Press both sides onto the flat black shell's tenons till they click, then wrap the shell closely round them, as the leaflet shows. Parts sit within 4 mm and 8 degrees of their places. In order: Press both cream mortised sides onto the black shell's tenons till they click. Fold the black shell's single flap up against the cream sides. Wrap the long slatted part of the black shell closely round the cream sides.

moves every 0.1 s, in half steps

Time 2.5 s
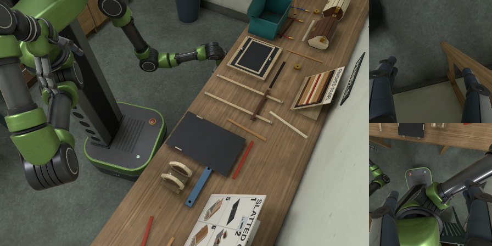C559 R411636378512599499468503405126t500425646i512574647m488574647e413648310 L545799514508600499579494561126t500575645i512426647m488426647e441758505

R497498503t500501500i500499500m500499500 L499500501t500499500i500501500m500501500
R500500500t500509500i500491500m500491500 L496498499499498499500t500491500i500509500m500509500
R504500498501500496500t500512500i500488500m500488500 L490498496497494497500t500488500i500512500m500512500
R514500494504500493500t500511500i500489500m500489500 L478494489492488491500t500489500i500511500m500511500
R525500487505498488500t500510499i500490499m500490499 L465492482488480487500t500489500i500511500m500511500
R537500479508498483500t500511500i500489500m500489500 L450492475482474481500t500489500i500511500m500511500
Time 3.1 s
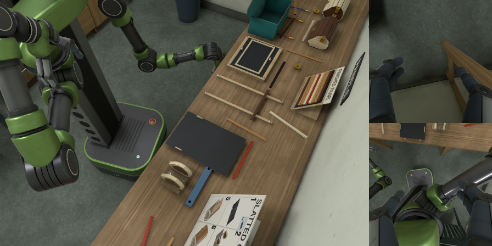C559 R413636377514599500468505405104t500439646i512560647m488560647e413650310 L543798513512599497576493565105t500562646i512440647m488440647e437759505

R549502472510496477500t500511500i500489500m500489500 L440490468477468477500t500489500i500511500m500511500
R558502466513496471500t500512500i500488500m500488500 L434490463476464476500t500489500i500511500m500511500
R564502461514496469500t500511500i500489500m500489500 L433488461476462476500t500489500i500511500m500511500
R568504459515496468500t500511500i500489500m500489500 L432486459473460479500t500489500i500511500m500511500
R571504456514498467500t500511500i500488500m500488500 L435484456471460482500t500489500i500511500m500511500
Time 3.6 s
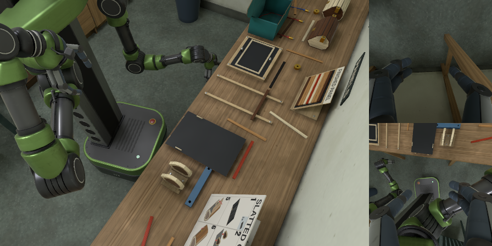C559 R424637371531595509472518406070t500456646i512543647m488543647e413661308 L531796505528595487558494581072t500545646i512456647m488456647e421761505

R572508455515498465500t500512500i500488500m500488500 L439484451468460485500t500489500i500512500m500512500
R574510450512500465500t500512500i500488500m500488500 L442482448467462489500t500488500i500512500m500512500
R575514446512502465500t500512500i500488500m500488500 L444482445464462492500t500488500i500512500m500512500
R576516442511504464500t500504499i500496499m500496499 L449480443463464496500t500498500i500501500m500501500
R574520438509506465500t500516495i500487497m500487497 L450480442462464498500t500489497i500509498m500509498
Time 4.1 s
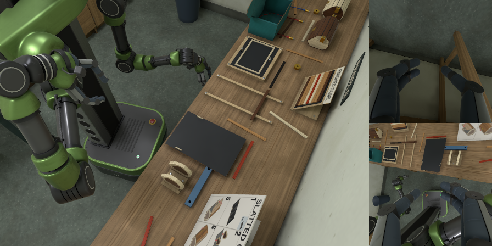C559 R439639361551585517478532408038t500472646i512527647m488527647e414679309 L521793495541588476536509593041t500529646i512471647m488471647e408760507

R571522435508508467500t500503499i500497499m500497499 L454480440462464501500t500495500i500505500m500505500
R570526434507510468500t500514496i500489498m500489498 L453480439460464502500t500489497i500509498m500509498
R567530431505512470500t500496502i500502501m500502501 L455480439459466504500t500479492i500517495m500517495
R564534431504514471500t500507499i500494499m500494499 L457478437458466505500t500496499i500504499m500504499
R563538430503514473500t500494503i500504502m500504502 L460478437458468505500t500506503i500497502m500497502
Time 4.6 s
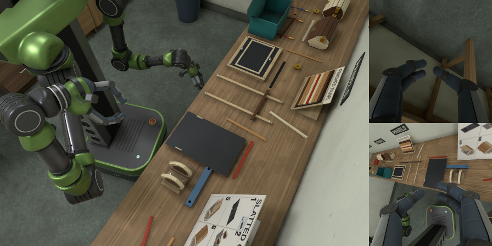C559 R453644348568571518480541411023t500480644i512520645m488520645e414696314 L512789483547581464513534593009t500512640i512485643m488485643e403759509

R557544430501516474500 L460478437458468508500
R554548430502516477500 L461478438458470508500
R550552432499518480500 L460478437458470508500
R547556432498518482500 L461478436456470507500i500499500m500499500
R544560432496518483500 L461478436456470507500t500501500
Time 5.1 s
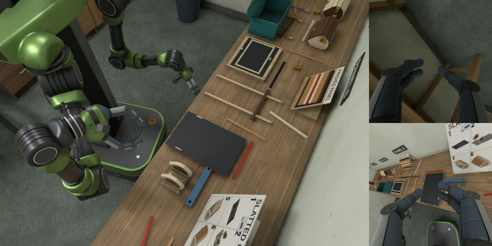C559 R464653334579560511477545414030t500476646i512523647m488523647e413712321 L505785470553572454493558581029t500523646i512478647m488478647e400759512

R541564432495520485500 L462478434456470507500
R539566433495520488500 L461478436458470508500
R536564436495520488500 L462478437458468508500
R531560442497518489500 L463480440458470508500
R527552449495516490500 L464482441461472508500
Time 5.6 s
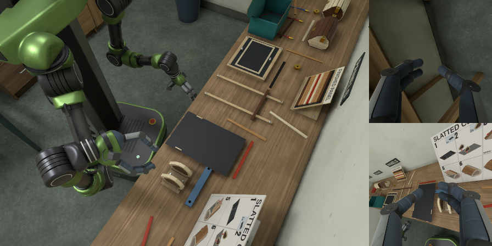C559 R472665321585553499471545416030t500476646i512523647m488523647e411726329 L498780457560560447475577559030t500524646i512477647m488477647e397757517

R520540462495512493500 L469484451466476505500
R515528474497508495500 L477486463475482504500
R509516484 L485490478
L492494488490494502500
hold
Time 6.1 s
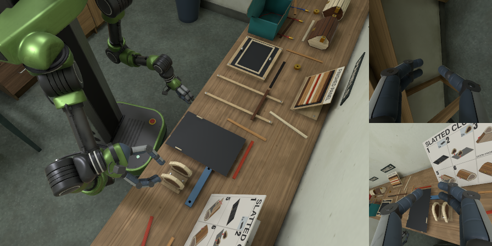C559 R475671315587550494468545416030t500476646i512523647m488523647e410730334 L494778450565553446467584543030t500524646i512477647m488477647e396757520

hold
hold
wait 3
R497496506
L499498504
hold
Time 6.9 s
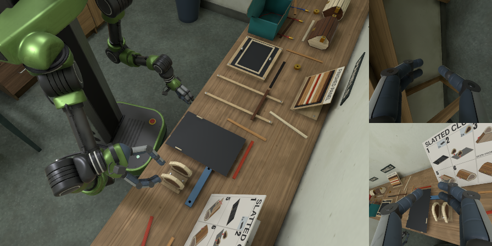C559 R475671315586550494468545417030t500476646i512523647m488523647e410731334 L494778450565553446466584542030t500524646i512477647m488477647e396757521

hold
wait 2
R497494503 L499496501
R497486503e500490500 L499488501e500490500
R497474503e500476500 L499476501e500476500
R497460503e500462503 L499460501e500460500
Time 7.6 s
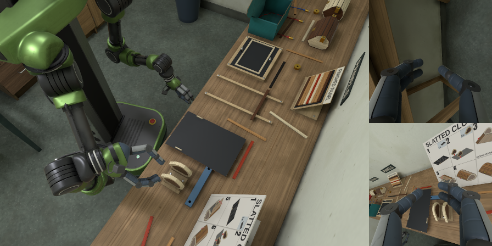C559 R475669315587550494468545417030t500476646i512523647m488523647e410729333 L494776450565553446466584542030t500524646i512477647m488477647e396756521

R497446503e500448500 L499448501e501450499
R499434501e503438494 L499434501e503444497
R500428503e504432493 L499428501e504444496
R500430503e503434494 L499430501e503444497
R499436504e501440499 L499438501e501442499
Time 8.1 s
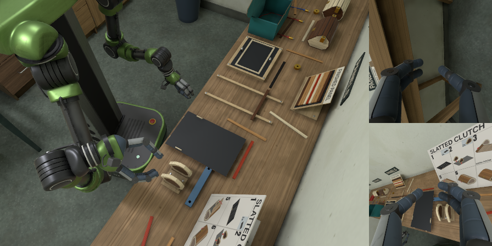C559 R475658315586550494468545417030t500476646i512523647m488523647e411718333 L494765450565553446466584542030t500524646i512477647m488477647e396746520

R497440503e500442500 L499442501e501442499
R497440503e500442500 L500442503e501442499
R499442501e499444501 L500444503e501442499
R499440501e500442500 L500442503e501442499
R500442503e500444503 L499442501e500442500
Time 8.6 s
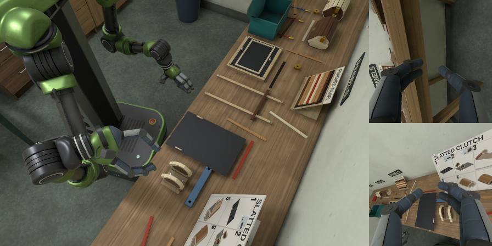C559 R475647315586550494468545417030t500476646i512523647m488523647e411707333 L494754450565553446466584542030t500524646i512477647m488477647e396735520

R499440504e501442501 L499440501e500442500
R499438504e500442500 L499440501e501442499
R497438503e500442500 L499440501e501442499
R497440503e500442500 L499442501e501442499
R497442503e500444503 L499444501e500442500
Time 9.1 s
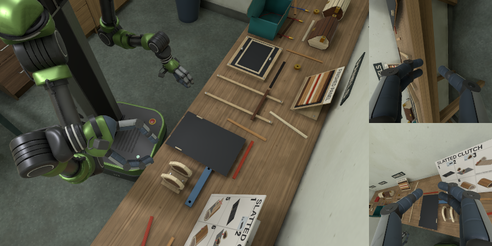C559 R475635315587550494468545417030t500476646i512523647m488523647e411696333 L494743450565553446466584542030t500524646i512477647m488477647e396724520

R497440503e501442501 L499442501e500442500
R499440504e501442501 L499442501e500442500
R499440504e501442501 L499442501e500442500
R500444503e499446504 L500446503e500442500
R499452501e498452509 L500454503e497440500
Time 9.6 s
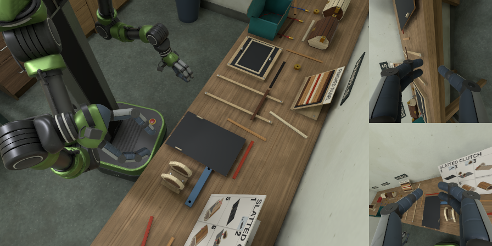C559 R475625315586550494468545417030t500476646i512523647m488523647e411685333 L494732450565553446466584542030t500524646i512477647m488477647e396713520

R499464501e498464509 L500466503e497452500
hold
L499490501
hold
hold
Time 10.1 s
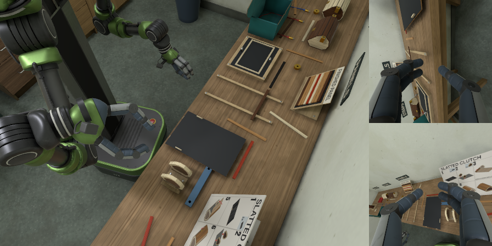C559 R475621315587550494468545417030t500476646i512523647m488523647e410681334 L494728450565553446466584542030t500524646i512477647m488477647e396707521

R497502503 L497494495499498501500
R497508503499502501500 L493490483496494504500
R496520502496502502500 L489484464489488509500
R496532499495504503500 L484476443484482515500
R493546496493504505500 L480470423477476520500
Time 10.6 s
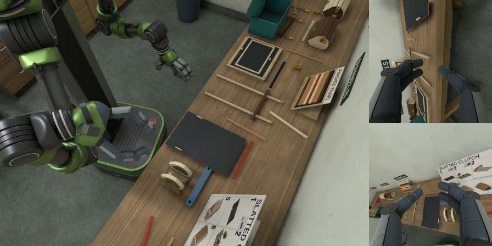C559 R475624314586550492466543416030t500476646i512523647m488523647e410682335 L493726444566553447460585535030t500524646i512477647m488477647e399707520

R491560495492506506500 L477466412473470524500
R490574494491506508500 L475464405472468526500
R490582491488508508500 L475462402470468527500
R490586491488508508500 L474460399470468527500
R488588489488508508500 L476460401470468527500
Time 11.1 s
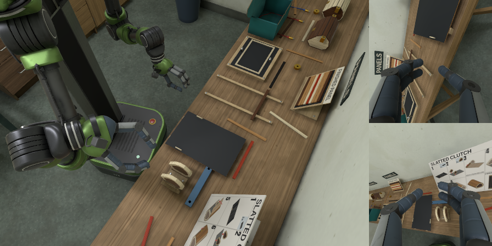C559 R473639312583553484461536415030t500476646i512523647m488523647e407690343 L489719426568555451441580509030t500524646i512477647m488477647e411710514

R490588491488508508500 L474462399472468529500
R488588492488508511500 L474466399472468529500
R488588492488508511500 L476468401473466527500
R490588491488508511500 L477472399472466526500
R490590491488506508500 L477474399470466527500
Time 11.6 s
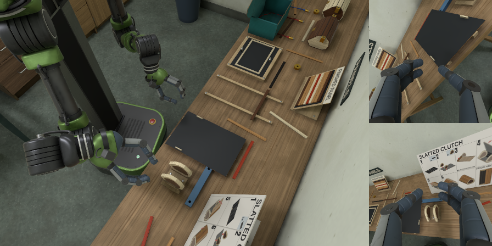C559 R471656309579557476454527415030t500476646i512523647m488523647e403698355 L484713406568559456429568481030t500524646i512477647m488477647e421710501

R490590491488506508500 L479478398470468527500
R490590491488508508500 L479482398470468527500
R488590489489508509500 L481486398470468527500
R490590491488508511500 L483490396470468527500
R490590491488508511500 L483494396470468527500
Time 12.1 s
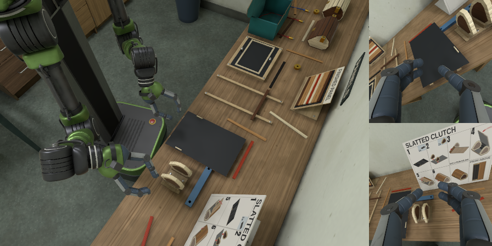C559 R469674307574559468449517416030t500476646i512523647m488523647e399704367 L481711386567563460426549453030t500524646i512477647m488477647e426709488

R490590491486508509500 L486498396472466526500
R488590492488508508500 L486502396472466526500
R488590492488508508500 L487506395472466526500
R490588491488508508500 L488508393469468526500
R490586491489508509500 L488512393469468526500
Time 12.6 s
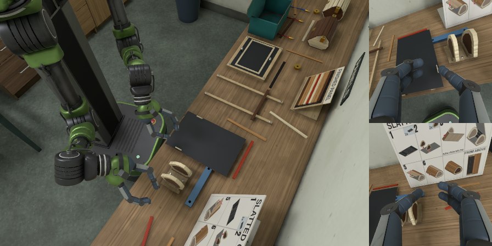C559 R468691304569560459444508417030t500476646i512523647m488523647e395708378 L479712366564567463433526430030t500524646i512477647m488477647e429705475

R490580491489508509500 L488512393469468526500
R490570494491506508500 L489512399473470524500
R491556495492504506500 L491512408474472523500
R494540497493504505500 L492508428480478517500
R496528499 L493506451485484514500
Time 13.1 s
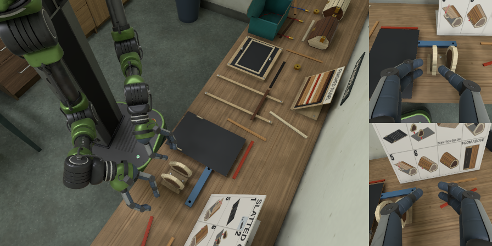C559 R466703302565560453441501419030t500476646i512523647m488523647e392710386 L477714348561570464446504416030t500524646i512477647m488477647e430700463

L496502472
hold
hold
hold
hold
L503504500499500499500t500499500
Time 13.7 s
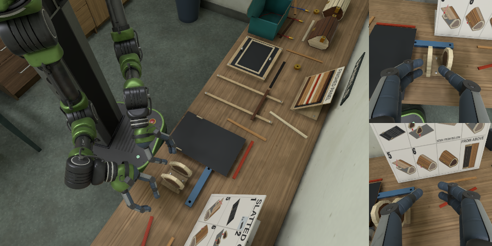C559 R466705302564560453441500420030t500476646i512523647m488523647e392710387 L477715345560571463448500415030t500524646i512477647m488477647e430699461

L508510500t500494498i500504499m500504499
L518524495499498499500t500497500i500503500m500503500
L526536491t500493498i500505499m500505499
L532544485497498500500t500501500i500499500m500499500
L533548484t500501500i500499500m500499500
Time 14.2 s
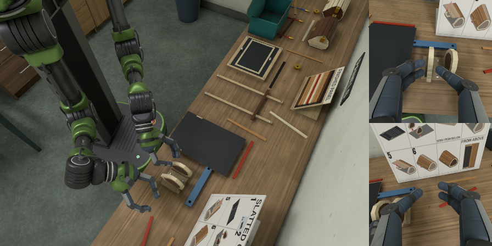C559 R466705302564560453441500420030t500476646i512523647m488523647e392710387 L481721343561570463449500414022t500519644i512480646m488480646e431698460

L532544483
L528538487t500501501
L521526489
L514518494
L507510498
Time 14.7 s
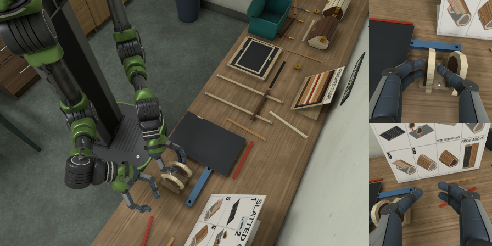C559 R466705302564560453441500420030t500476646i512523647m488523647e392710387 L486727340561570463449499414024t500521645i512480646m488480646e434697458

L503504500
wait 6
L497496503
hold
hold
hold
Lt500496500i500503500m500503500
Lt500495500i500504500m500504500
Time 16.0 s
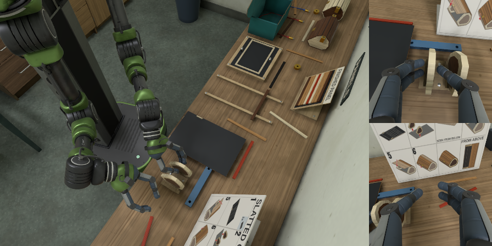C559 R466705302564560453441500420030t500476646i512523647m488523647e392710387 L486727340561570463449499414024t500520646i512480646m488480646e434697458

Lt500495500
Lt500495500i500504500m500504500
Lt500495500i500504500m500504500
Lt500495500i500504500m500504500
Lt500495500i500504500m500504500
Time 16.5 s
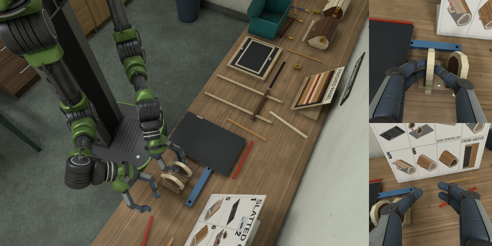C559 R466705302564560453441500420030t500476646i512523647m488523647e392710387 L486727340561570463449499414011t500513646i512486646m488486646e434697458

Lt500500499i500499500m500504500
Lt500495498i500503499m500503499
Lt500491495i500507497m500506497
Lt500486494i500510496m500509496
hold
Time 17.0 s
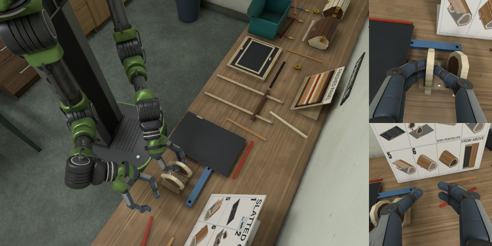C559 R466705302564560453441500420030t500476646i512523647m488523647e392710387 L486727340561570463449499414008t500511645i512486646m488487646e434697458

Lt500488495
Lt500489495
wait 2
L499492501
L500482503
L500462506
L504446514
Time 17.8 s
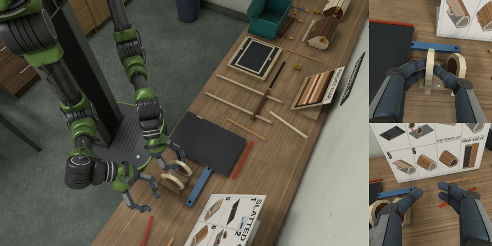C559 R466705302564560453441500420030t500476646i512523647m488523647e392710387 L486724341561570463449499414007t500511645i512486646m488487646e434696458

R499500507 L513450546
R501502514501498501500 L526462585
R503506527 L537480618501498499500
R505508542502496504500 L543490638
R506514559503496505500 L545496645
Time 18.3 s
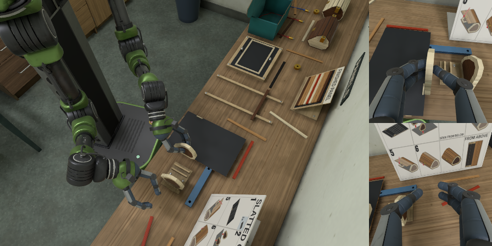C559 R467706306564561454442500419030t500476646i512523647m488523647e391710389 L492719358561570463449499414007t500511645i512486646m488487646e433702468

R508518572505494507500 L547498646
R509522583506494508500 L547498646
R511526590506492511500 L547498646501498499500
R511526593506492511500 L547500646
R511524590506492511500 L543502641
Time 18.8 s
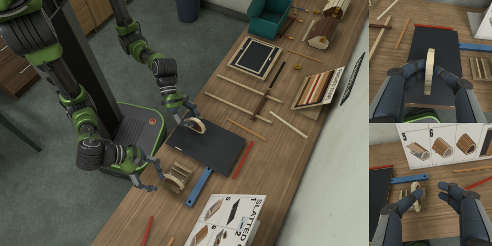C559 R469711322562567459445499416030t500476646i512523647m488523647e388711398 L501719385562570464449500414007t500511645i512486646m488487646e430708486

R510520579506492508500 L538506620
R508518566505494507500 L528512592500498500500
R507514549504496504500 L517514556t500490496m500510496
R505508534503496503500 L509514529
R501504520 L503510511
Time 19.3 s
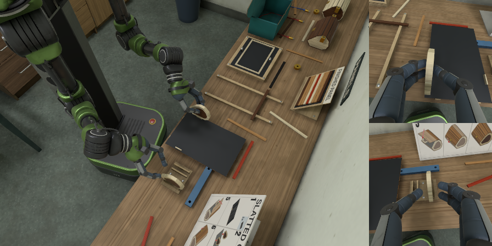C559 R470714333561570463448500415030t500476646i512523647m488523647e384710404 L506721399562570464450500413007t500511645i512487646m488487646e426710496

hold
hold
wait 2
R503504500t500503499i500498499m500498499
R505512497t500508497i500493498m500493498
R515524492t500504499i500497499m500497499
